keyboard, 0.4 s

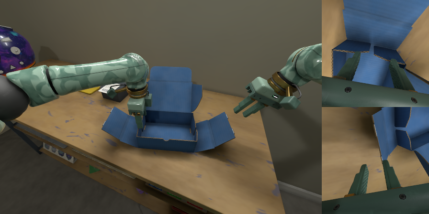R 286 309 342, -36 92 18, -92 -38 9, 30. L -75 369 365, 1 100 1, 9 -1 100, 59. Base. Head 0 40. Camera 453, 0 64 77, 100 0 0

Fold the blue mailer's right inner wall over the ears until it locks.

R> d2 f9 w1 j1 L> x1
